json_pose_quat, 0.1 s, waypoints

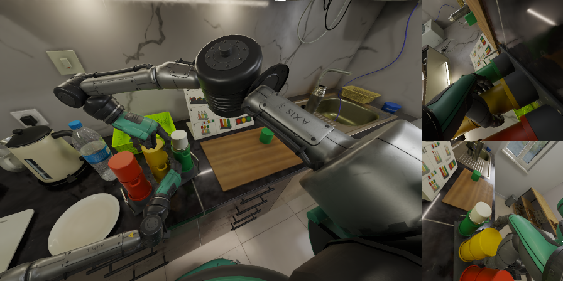R 467 10 226, 1 -1 -100, -33 -94 0, 65, tips 8 6 123, 23 87 126, 6 86 125, -10 43 56, -22 42 51. L 459 10 101, 94 29 -18, -29 96 0, 67, tips 14 -6 124, 21 -87 125, 4 -88 125, -13 -88 122, -27 -87 109. Base. Head -23 40. Camera 95 -33 549, 68 -30 -67, -39 -92 1
{"right": {"position": [0.467, 0.010, 0.226], "rotation": [0.003, 0.986, -0.168, 0.007], "gripper": 0.065, "thumb": [0.008, 0.006, 0.123], "index": [0.023, 0.087, 0.126], "middle": [0.006, 0.086, 0.125], "ring": [-0.010, 0.043, 0.056], "little": [-0.022, 0.042, 0.051]}, "left": {"position": [0.459, 0.010, 0.101], "rotation": [0.635, -0.112, 0.758, 0.096], "gripper": 0.067, "thumb": [0.014, -0.006, 0.124], "index": [0.021, -0.087, 0.125], "middle": [0.004, -0.088, 0.125], "ring": [-0.013, -0.088, 0.122], "little": [-0.027, -0.087, 0.109]}, "base": [0.000, 0.000, 0.000], "head": [-0.396, 0.699]}

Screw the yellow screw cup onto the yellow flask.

{"right": {"position": [0.468, 0.012, 0.225], "rotation": [0.001, 0.986, -0.169, 0.005], "gripper": 0.069, "thumb": [0.010, 0.003, 0.124], "index": [0.023, 0.090, 0.126], "middle": [0.006, 0.090, 0.125], "ring": [-0.011, 0.042, 0.057], "little": [-0.022, 0.042, 0.050]}, "left": {"position": [0.460, 0.010, 0.101], "rotation": [0.636, -0.109, 0.758, 0.095], "gripper": 0.071, "thumb": [0.014, -0.002, 0.124], "index": [0.021, -0.091, 0.125], "middle": [0.004, -0.091, 0.125], "ring": [-0.013, -0.092, 0.122], "little": [-0.027, -0.091, 0.108]}, "head": [-0.400, 0.696]}
